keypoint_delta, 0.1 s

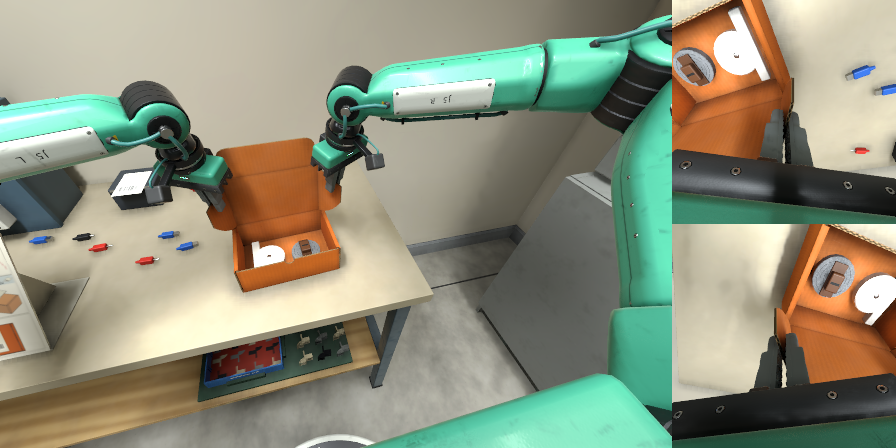R -7 350 497, -16 97 20, -70 3 -72, 6. L -246 350 428, 3 97 24, -98 -2 21, 4. Base. Camera 527, 0 69 73, 100 0 0

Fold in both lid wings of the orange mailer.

R490501488512499508499499511 L515500496484500498494500507 B500500500
